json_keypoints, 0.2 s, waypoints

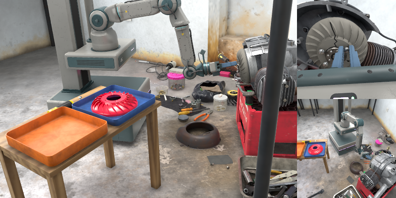R 754 -29 432, 98 12 18, 5 -93 36, 12. Base. Camera 745 -1589 952, -25 87 -42, 97 25 -6
{"arm": {"points": [636.8, -43.8, 410.8, 753.2, -13.9, 426.3, 754.8, -44.0, 438.0]}, "base": [0.0, 0.0, 0.000]}

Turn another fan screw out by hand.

{"arm": {"points": [637.3, -43.3, 408.9, 755.7, -20.8, 417.8, 753.9, -38.1, 440.4]}, "base": [0.1, 0.0, 0.000]}
